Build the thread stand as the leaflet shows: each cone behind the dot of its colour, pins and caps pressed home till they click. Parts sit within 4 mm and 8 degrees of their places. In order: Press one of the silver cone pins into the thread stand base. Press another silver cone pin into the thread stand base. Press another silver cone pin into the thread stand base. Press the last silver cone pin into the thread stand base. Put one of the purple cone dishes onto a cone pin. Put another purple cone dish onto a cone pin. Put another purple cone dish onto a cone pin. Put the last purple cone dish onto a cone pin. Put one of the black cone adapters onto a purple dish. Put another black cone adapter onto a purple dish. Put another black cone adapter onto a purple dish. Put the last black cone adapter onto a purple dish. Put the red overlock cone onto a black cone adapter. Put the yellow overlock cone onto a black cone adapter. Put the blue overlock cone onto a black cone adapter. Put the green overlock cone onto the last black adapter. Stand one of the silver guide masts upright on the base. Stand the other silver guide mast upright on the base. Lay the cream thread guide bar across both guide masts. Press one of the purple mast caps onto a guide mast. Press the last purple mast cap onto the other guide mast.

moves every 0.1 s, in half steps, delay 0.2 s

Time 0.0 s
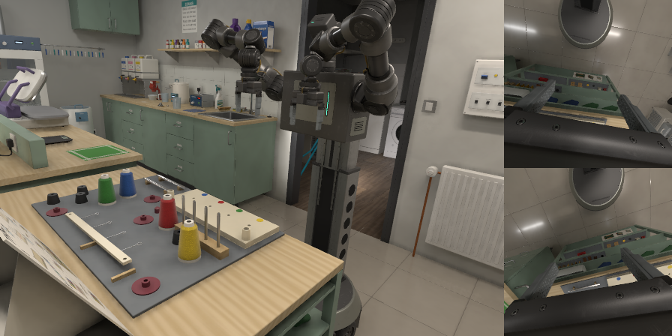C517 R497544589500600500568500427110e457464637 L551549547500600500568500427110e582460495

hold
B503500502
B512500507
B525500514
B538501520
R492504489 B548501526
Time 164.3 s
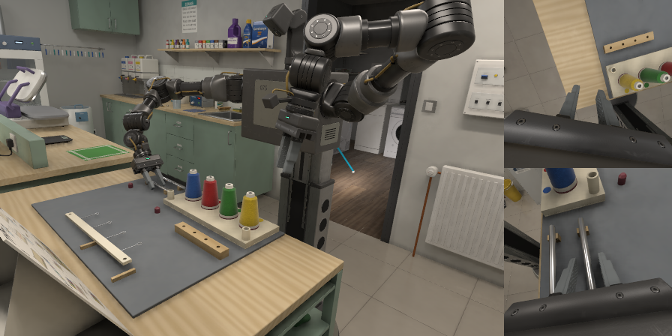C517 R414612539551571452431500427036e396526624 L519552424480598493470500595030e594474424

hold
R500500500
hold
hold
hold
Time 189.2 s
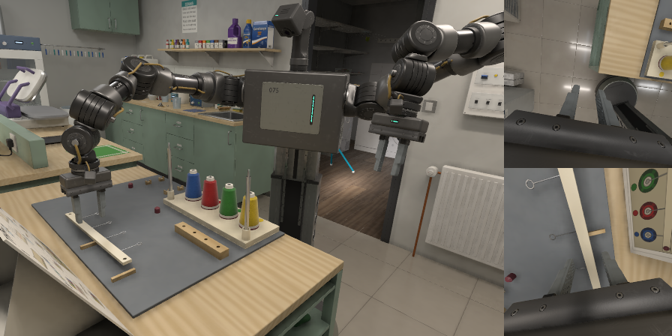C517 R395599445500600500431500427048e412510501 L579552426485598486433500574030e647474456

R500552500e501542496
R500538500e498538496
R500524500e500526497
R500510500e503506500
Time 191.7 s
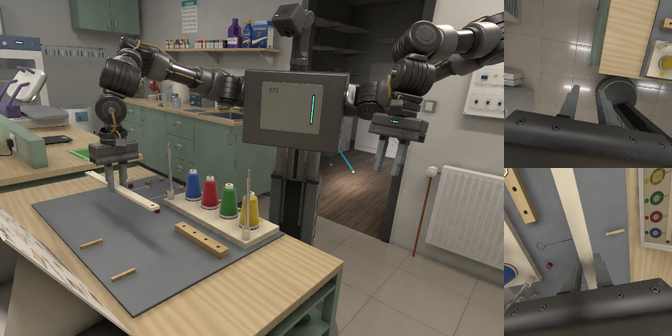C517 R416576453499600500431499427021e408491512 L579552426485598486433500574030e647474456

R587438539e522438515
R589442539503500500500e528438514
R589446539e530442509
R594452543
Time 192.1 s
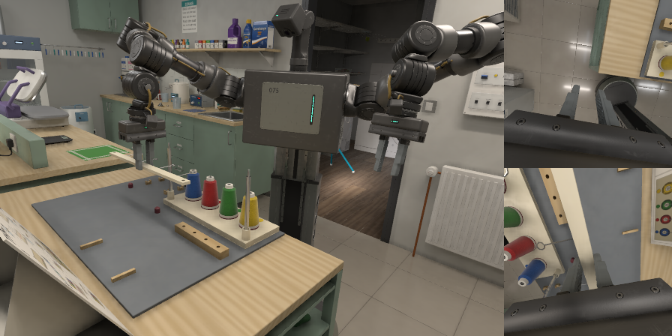C517 R433563461498600501431500427021e412478516 L579552426485598486433500574030e647474456

R595458541501500501500
R597466542e544450499
R595474541503500500500e548450498
R581488536
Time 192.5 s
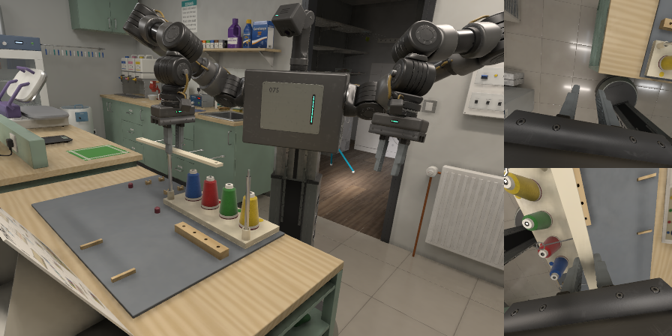C517 R452555469497600502431499427021e419468516 L579552426485598486433500574030e647474456

R562500527503500500500
R536510517
R519516509
R510518504
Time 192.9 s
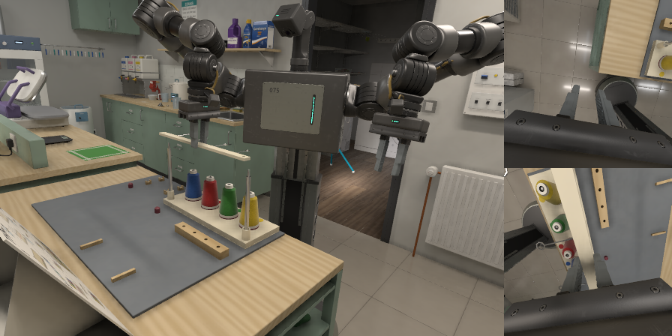C517 R465554475496600503431500427021e425464514 L579552426484598486433500574030e647474456

R507516504
R506510503
hold
hold
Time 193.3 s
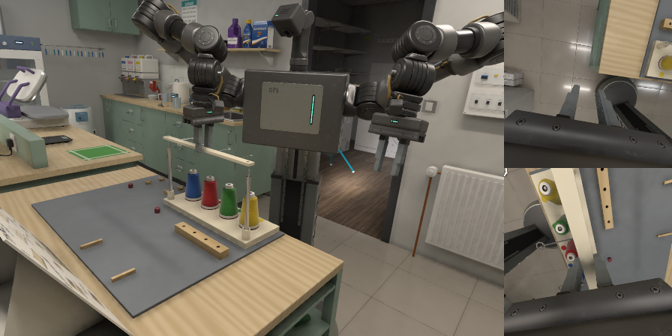C517 R466557476497600503431500428021e425466512 L579552426485598486433500574030e647474456

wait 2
R499504499
R499510499500498500500
R500514500
R500516500
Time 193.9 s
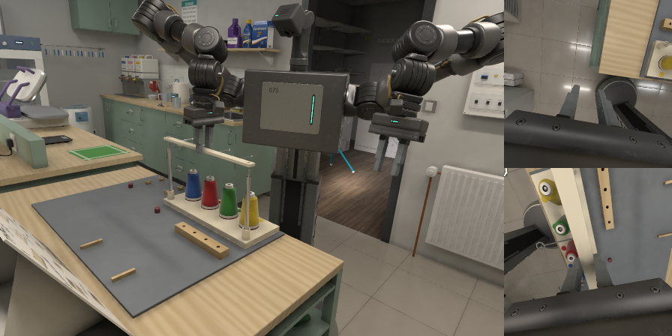C517 R466558476497600503431500427021e425466512 L579552426485598486433500574030e647474456

R500518500
R500520500
R503522500
R500522500
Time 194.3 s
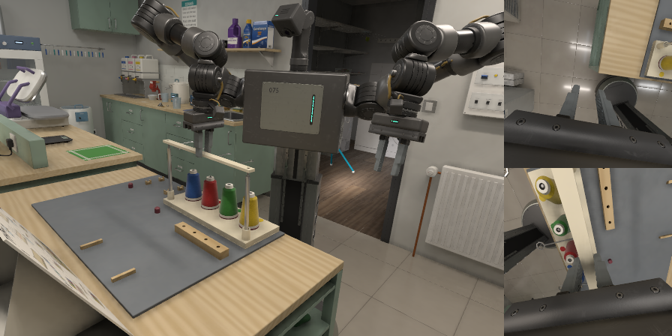C517 R466561476496600504432500427021e425468510 L579552426485598486433500574030e647474456

hold
R497506503
hold
hold
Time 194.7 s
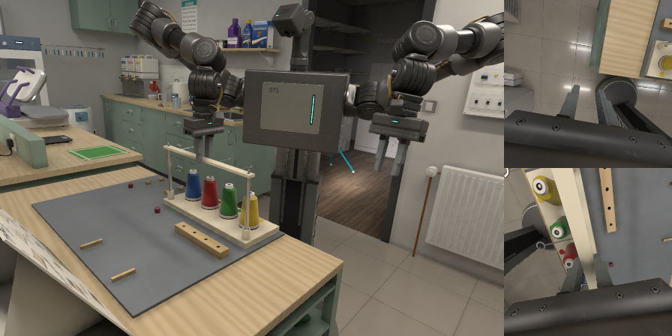C517 R466564475498600502432500427021e423470509 L579552426485598486433500574030e647474456

hold
R499502501501500501519
hold
hold
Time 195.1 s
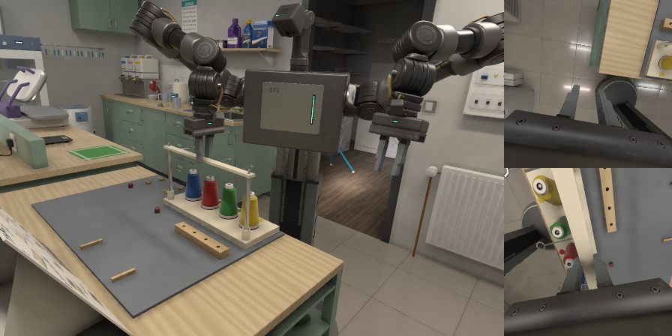C517 R467564475498600502432500427021e423471509 L579552426484598486433500574030e647474456

hold
hold
R500480500
R500452500
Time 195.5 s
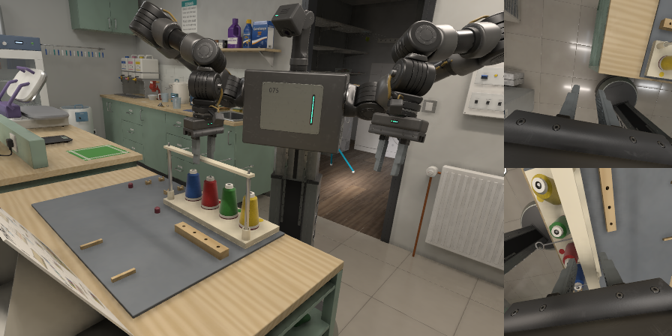C517 R467565476497600503432500427040e424471509 L579552426485598486433500574030e647474456

R497438500
R497442503e506464529
R494456503499498499500e500472530
R490470502497494497500
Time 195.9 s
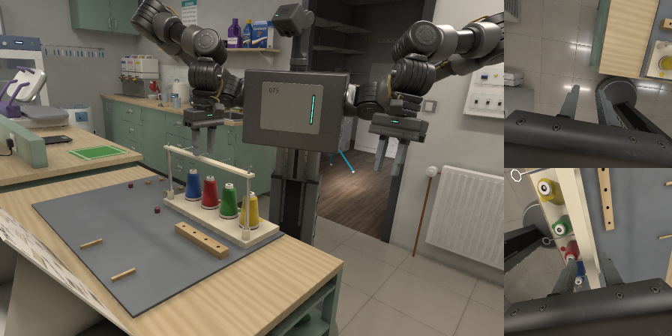C517 R466556476497600503432500427040e424465514 L579552426485598486433500574030e647474456

R479482505495488493500
R465484509491482489500
R451490515489478485500
R443496518488474481500
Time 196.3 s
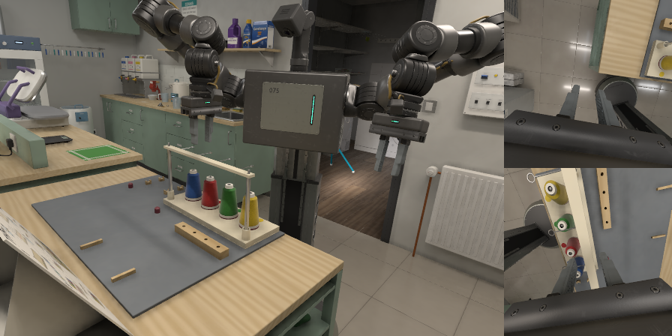C517 R463550476500600500436500423040e419463521 L579552426484598486433500574030e647474456

R441504520486470479500
R441512520488470478500
R441520520489470479500
R441526520491470478500e445554569
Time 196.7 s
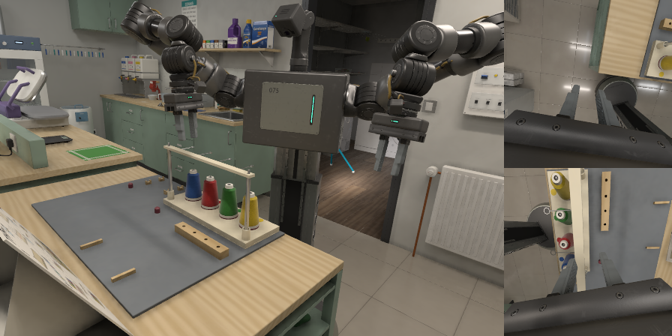C517 R452549480515599492452500412040e403472537 L579552426484598486433500574030e647474456

R443534521492470476500
R443540524492470476500
R447548522495472479500
R451552518496476480500e471562525
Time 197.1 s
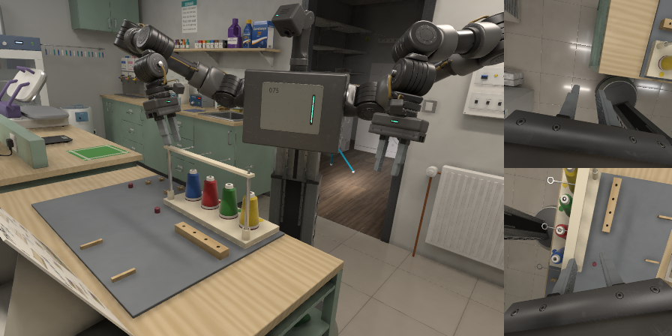C517 R440555484532594491472500404040e393484550 L579552426484598486433500574030e647474456

R464546513498482485500e481552512
R478534509498488490500
R486528506500492494500
R488534508498492496500
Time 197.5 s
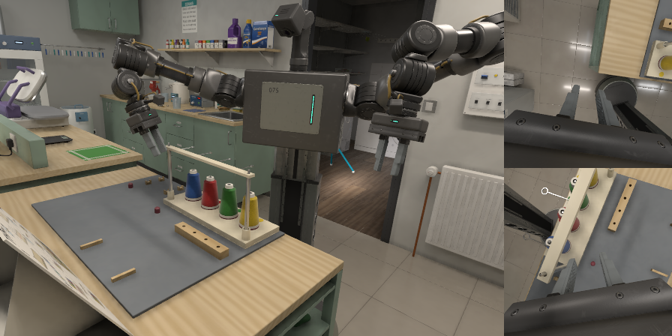C517 R431565487546589494487500401040e388494554 L579552426485598486433500574030e647474456

R488554508498492496500
R487576505500494494500
R490586502
R496586502e494548486
